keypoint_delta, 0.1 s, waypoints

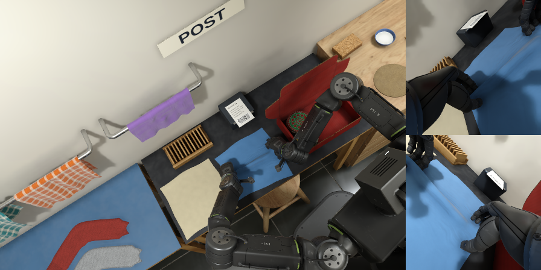R 11 1489 463, -5 100 -2, -60 -1 80, 49, tips 12 9 105, 18 70 105, 3 71 105, -11 70 103, -23 72 92. L -165 1489 381, 5 100 3, 34 1 -94, 18, tips 13 -24 104, 18 -53 105, 4 -55 105, -11 -49 102, -24 -51 91. Base. Camera 1502, -18 92 35, 98 19 0

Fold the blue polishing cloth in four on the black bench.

R498502501499498502505500494t500500500i500500500m500499500r500500500l500499500 L500502501501500494498500502t500501501i500499501m500499501r500498500l500498500 B500500500
